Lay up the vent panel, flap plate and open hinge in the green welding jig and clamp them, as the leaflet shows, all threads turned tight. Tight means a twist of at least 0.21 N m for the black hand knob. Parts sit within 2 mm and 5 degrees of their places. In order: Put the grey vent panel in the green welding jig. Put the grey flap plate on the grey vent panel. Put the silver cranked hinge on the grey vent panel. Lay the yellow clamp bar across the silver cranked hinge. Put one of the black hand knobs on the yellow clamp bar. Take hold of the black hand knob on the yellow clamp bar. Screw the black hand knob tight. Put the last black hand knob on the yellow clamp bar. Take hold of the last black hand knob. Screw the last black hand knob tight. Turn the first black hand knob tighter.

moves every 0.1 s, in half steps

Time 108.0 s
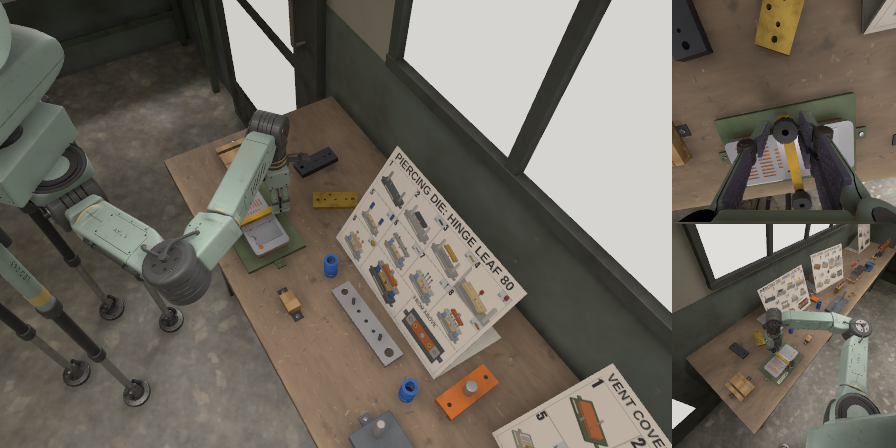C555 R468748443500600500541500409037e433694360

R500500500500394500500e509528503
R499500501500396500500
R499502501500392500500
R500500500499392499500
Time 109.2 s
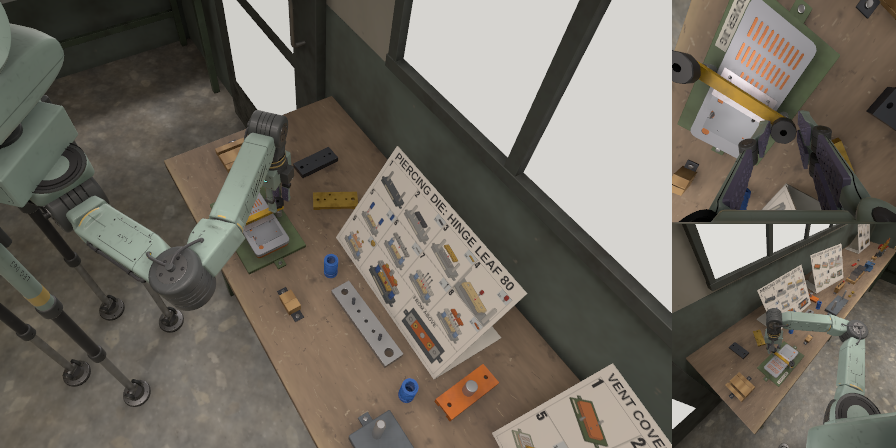C555 R467748442500600500540500592031e434699359

hold
hold
hold
R500500500500508500500
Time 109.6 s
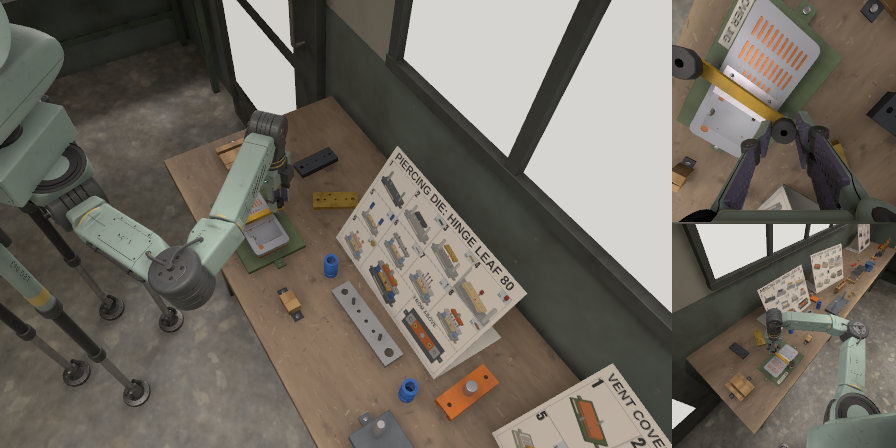C555 R467748442500600500539500592030e434699359

R501500501500550500500
R501500501500594500500
R501500501500612500500
R501500501500614500500
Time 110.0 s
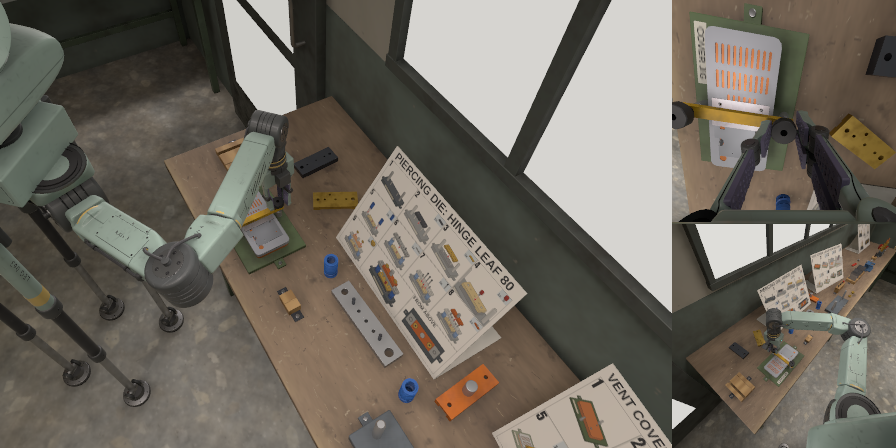C555 R468748442500600500584500555030e433695360

R501500501500614500500
R500500500500616500500
R500500500500616500500
R500500500500618500500
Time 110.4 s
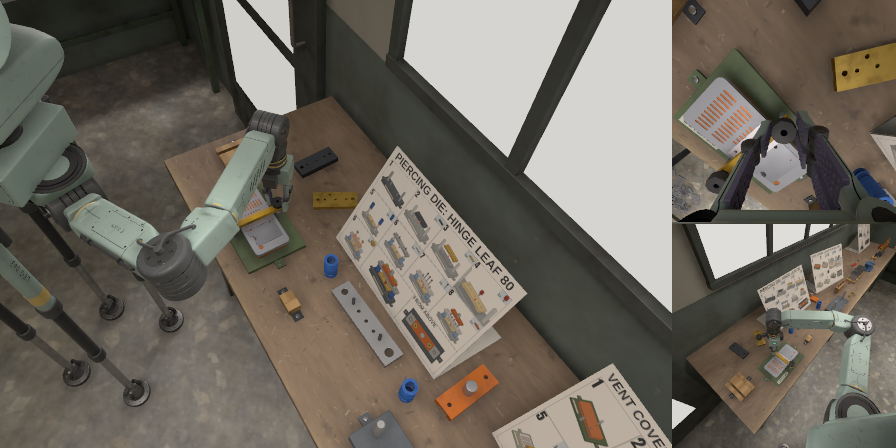C555 R468748443500600500595500470030e431688360

R500500500500614500500
R500500500500614500500
R500500500500616500500e499494501
R500500500500616500500e501506499
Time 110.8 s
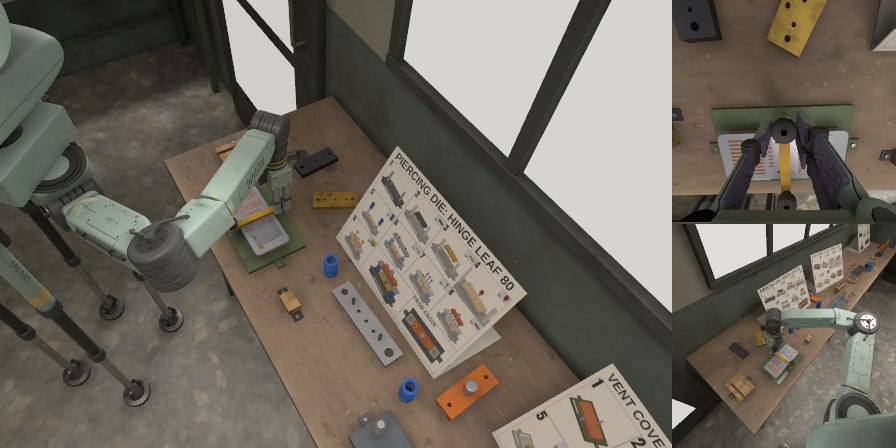C555 R468748442500600500538500407030e430683361

R500500500499616499500e500500500
R499500501499620499500e501504499
R501500499500616500500
R500500500500614500500e500504497
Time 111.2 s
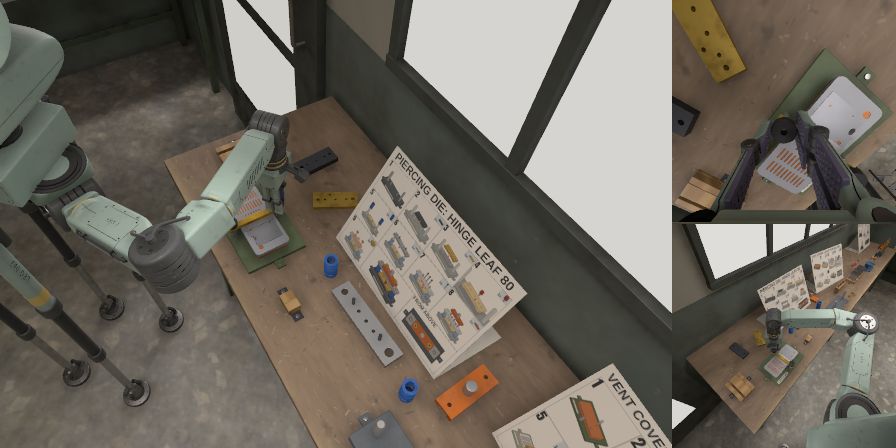C555 R468748442500600500453500412031e429682361

R501500499500616500500e500506497
R501500499501610499500
R500500500501568499500
hold
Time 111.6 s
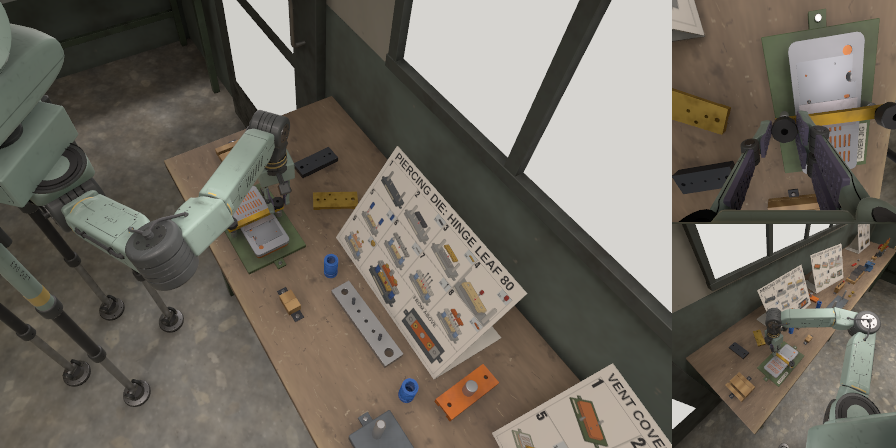C555 R468748442500600500406500465030e429681361

R500500500500506500500
hold
hold
R500500500500502500512
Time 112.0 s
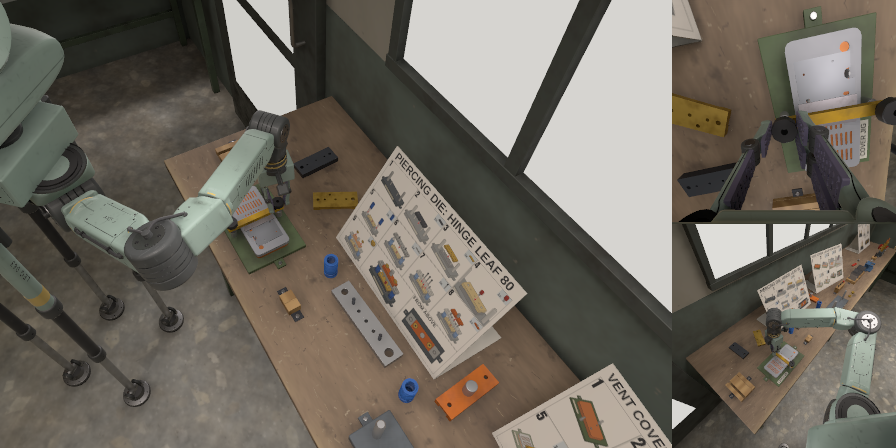C555 R468748442500600500406500466030e429681361

hold
hold
hold
hold
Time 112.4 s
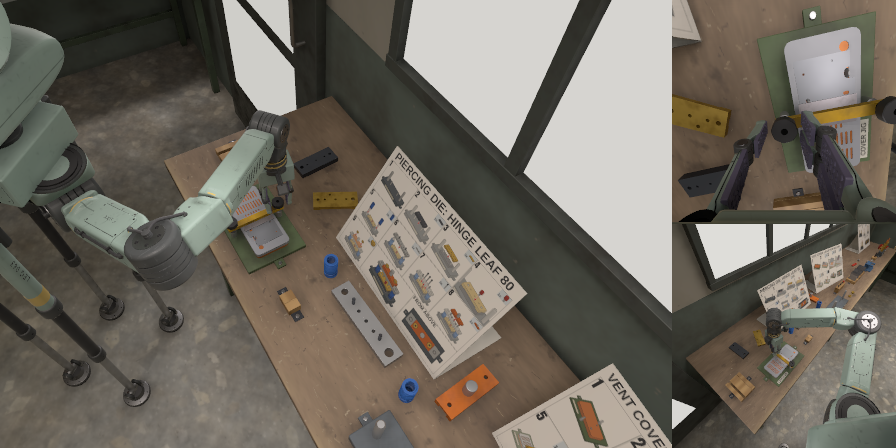C555 R468748442500600500406500467042e429681361

hold
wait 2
R500482500e500500500
R497466497500494500500e501510496
R489468492500476500500e501526487
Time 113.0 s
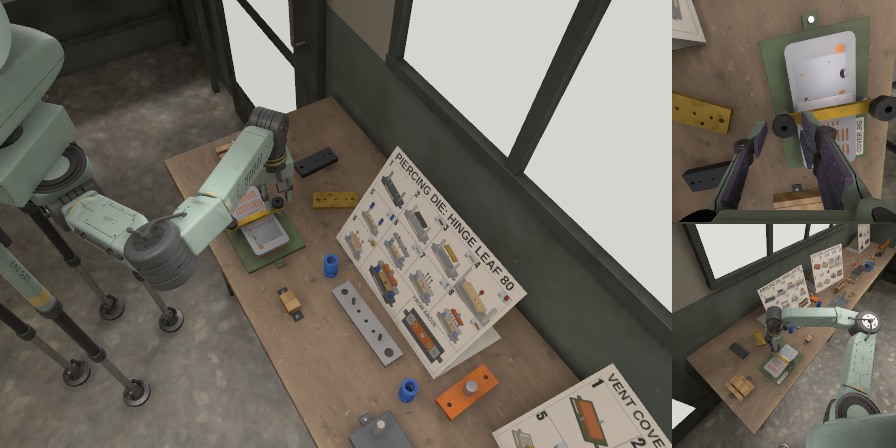C555 R468744442500600500406500466042e429681360

R479478488500452500500e497530480
R471486484500426500500
R469490481500406500500e485514478
R467494479499396501500e485516478
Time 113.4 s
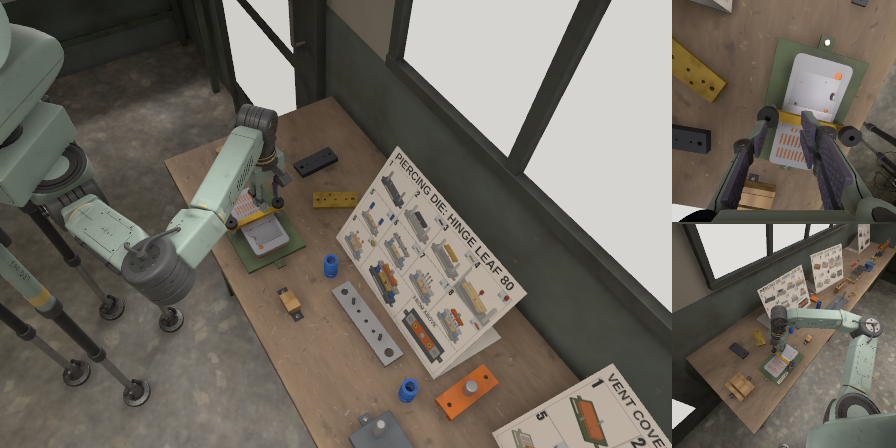C555 R462740438500600500436501423042e427687355

R467496479499394501500
R466496481499392501500
R466498481499394501500
R466500481500392500500e481514479
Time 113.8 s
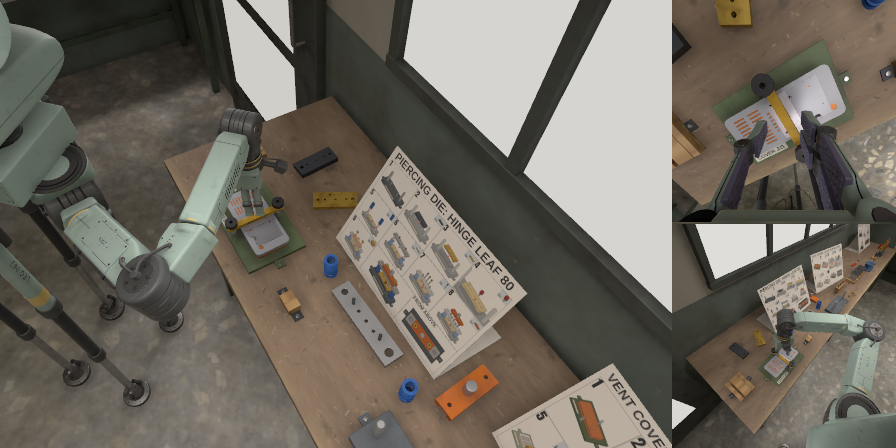C555 R454740434500600500512500401042e424693350

R469500481501392501500e471492478
R466500481499392501500e477504478
R466502481499394501500e477502481
R469506481500398503500e476504479
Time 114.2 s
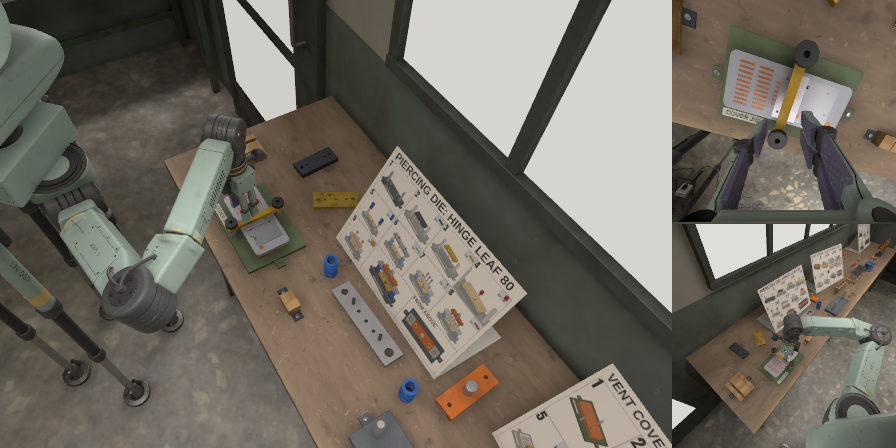C555 R447740430501600500581499441042e418693345

R469508481499404501500e473498479
R473514485500426500500e476500482
R477520486500448500500
R486532492500474503500
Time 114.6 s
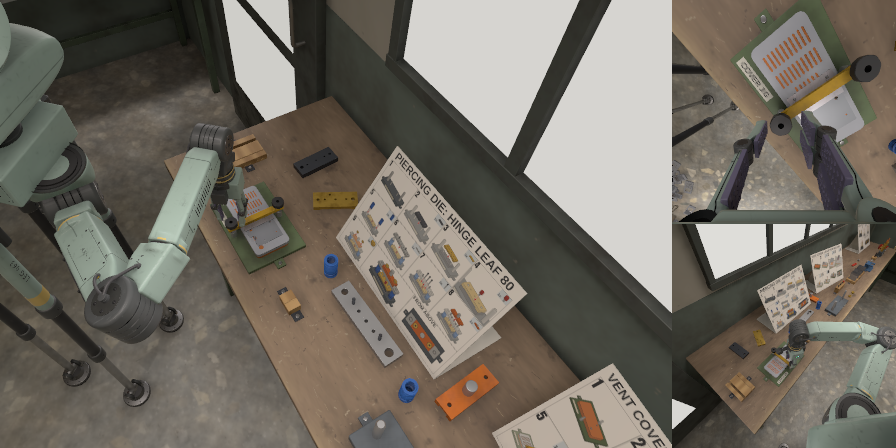C555 R441743426501600500600499495042e413695341

R497536497
R501522501500500500500
R500506500
hold
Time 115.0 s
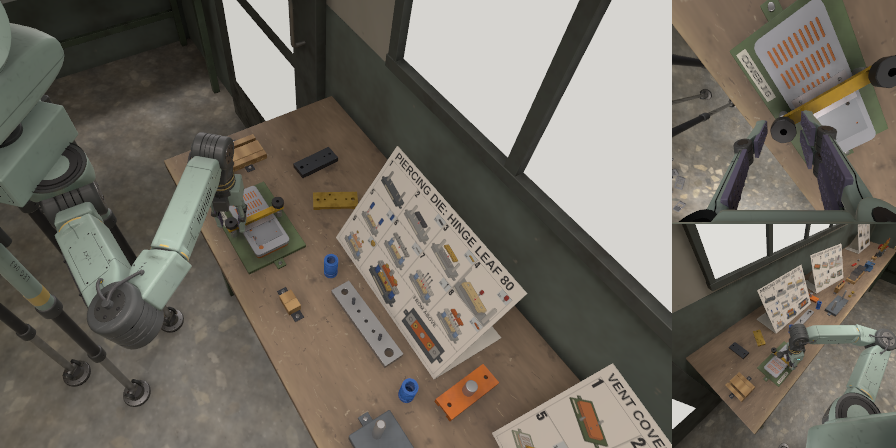C555 R440748426500600500600500498042e413697340

R500500500
R500500500500500500479
hold
hold
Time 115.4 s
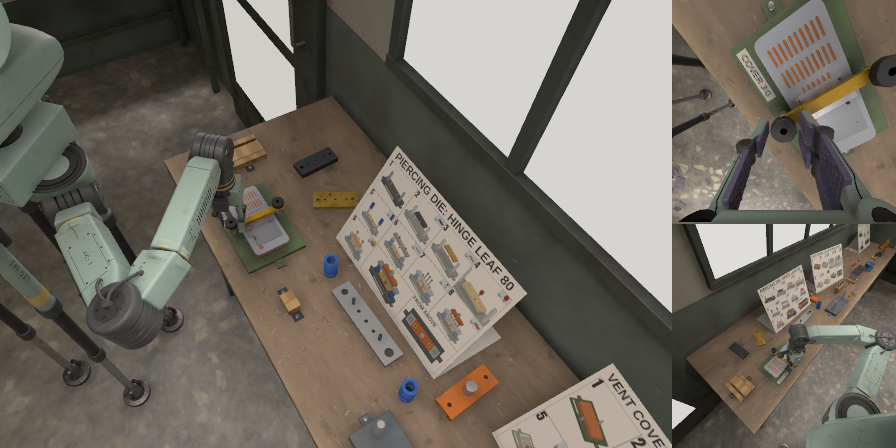C555 R440748426500600500600500498035e413697340

hold
hold
hold
R501500501500508500500
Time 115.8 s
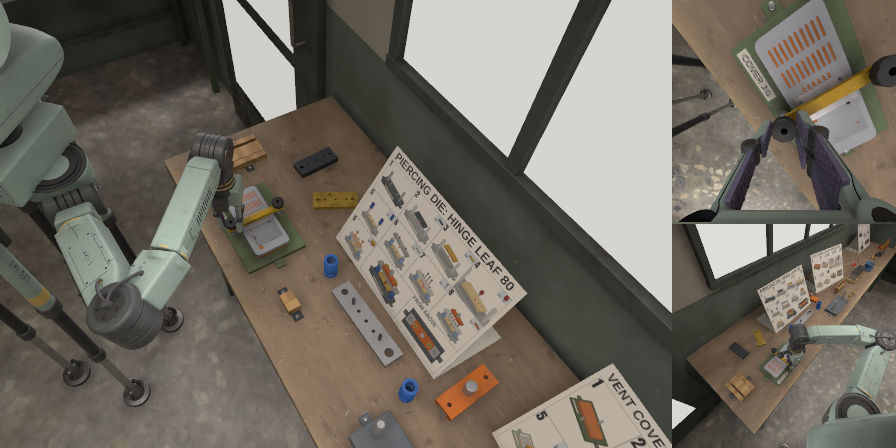C555 R440748426500600500600500498030e413697340

R501500501500550500500
R501500501500594500500
R501500501500612500500
R500500500500616500500
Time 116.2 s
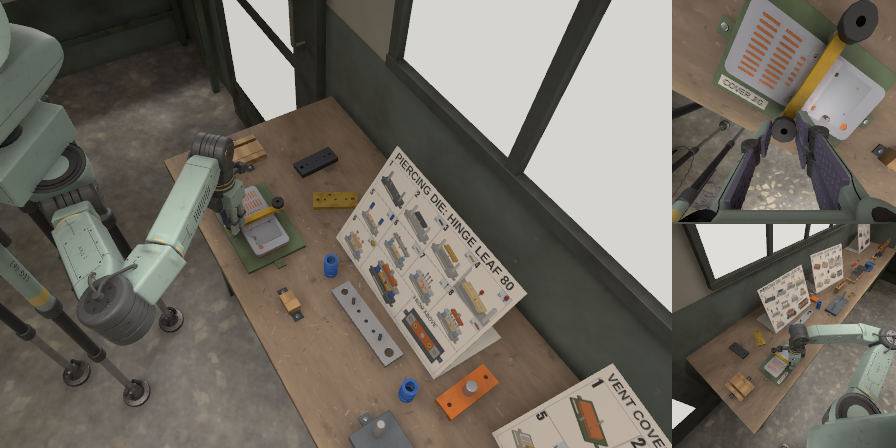C555 R440748426500600500583500445030e411691341

R501500501499618499500
R501500501499614499500e485454507
R500500500500618500500e493486502
R499500499500618500500e494492500
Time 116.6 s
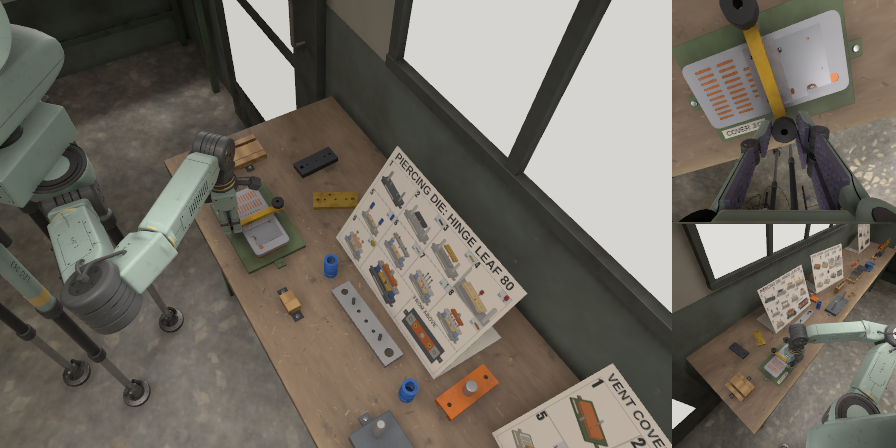C555 R440748426499600500510500401031e408683342

R501500499500616497500e499500499
R500500500499616499500e497492500
R501500499500616500500e500498503
R500500500500610500500e499496501
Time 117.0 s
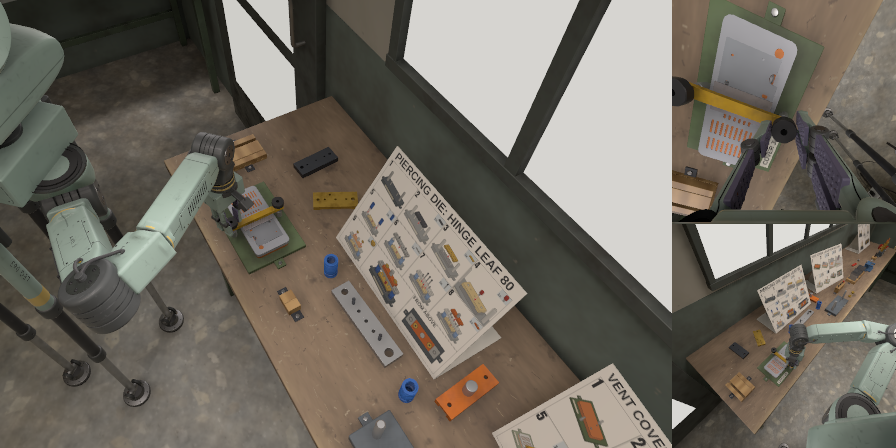C555 R440748426500600500430500428031e408682341

R500500500499568499500
hold
hold
hold
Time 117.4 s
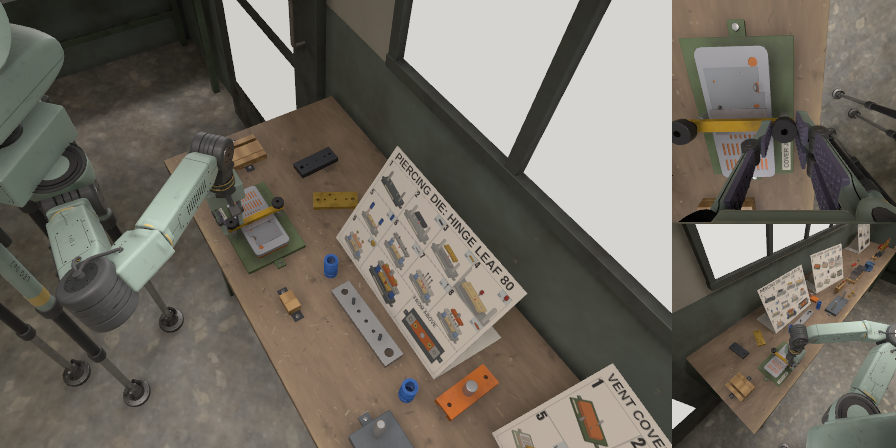C555 R440748426501600500413500451030e407681342

R500500500501532501500e496496499
R500500500500562500500e503508497
R500500500500572500500
R500500500500566500500e496484504
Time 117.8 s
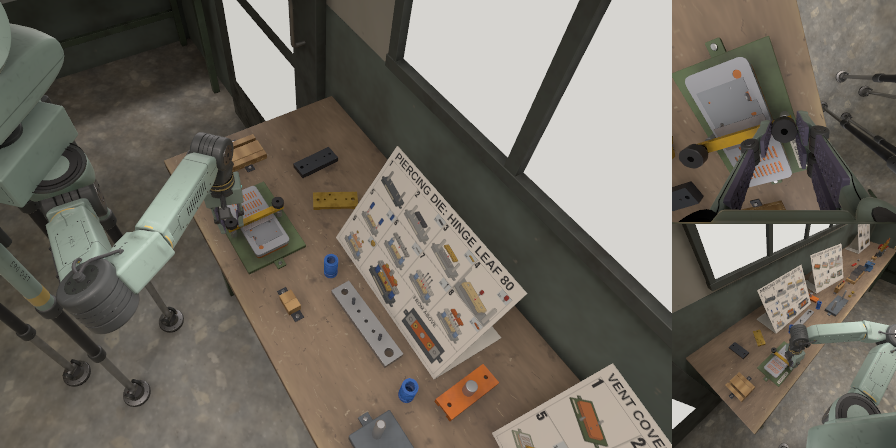C555 R440748426501600500401501486030e407680342

R499500499500540500500
R500500500500516500500
hold
hold
